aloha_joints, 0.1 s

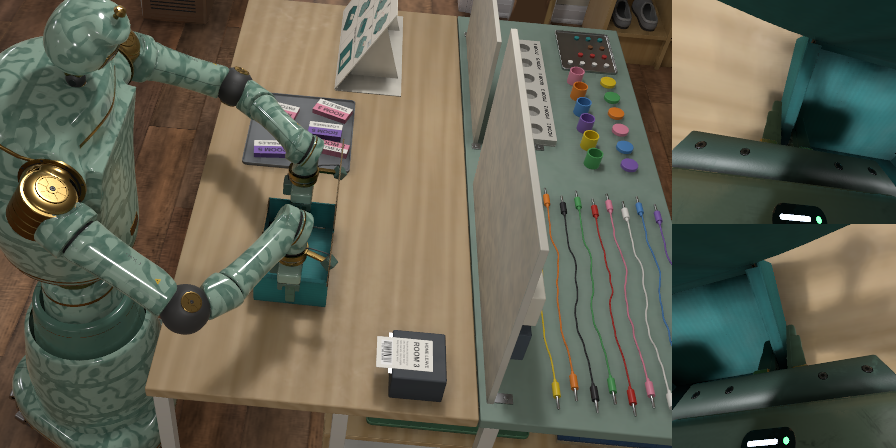R joints 69 22 -72 85 99 -114 97, 517 -102 36, 1 -2 -100, -1 -100 2, 8. L joints 65 26 -66 88 99 -117 93, 518 138 37, 0 0 -100, -1 -100 0, 8. Torso joints 288. Base. Camera 611 -1272 1476, 0 70 -72, 100 7 6
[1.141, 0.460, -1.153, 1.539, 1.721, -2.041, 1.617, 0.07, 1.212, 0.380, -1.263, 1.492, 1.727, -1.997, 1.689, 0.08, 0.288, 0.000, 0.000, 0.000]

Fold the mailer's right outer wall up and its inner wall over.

[1.167, 0.443, -1.195, 1.532, 1.727, -2.095, 1.673, 0.04, 1.235, 0.363, -1.294, 1.473, 1.748, -2.046, 1.718, 0.05, 0.288, 0.000, 0.000, 0.000]
